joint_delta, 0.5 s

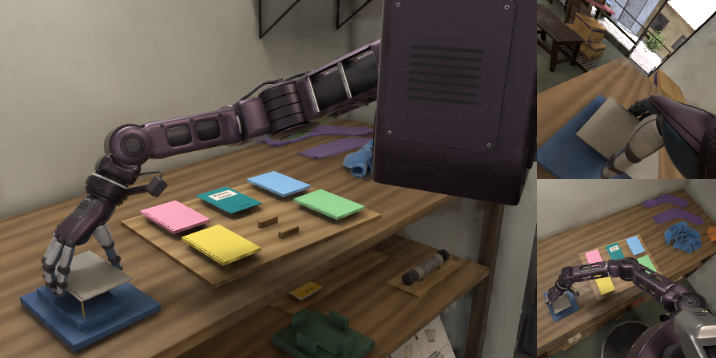R joints 61 9 -76 67 77 -52 -24, 517 119 59, -5 3 -100, 26 96 1, 81, tips 13 -8 104, 18 87 105, 3 86 105, -11 85 102, -23 81 89. Torso joints 699. Base. Camera -64 638 484, 45 -82 -35, -88 -47 0

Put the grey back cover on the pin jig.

R494495500487501506489486t500504501i500496501r500499500l500500500 B500500500
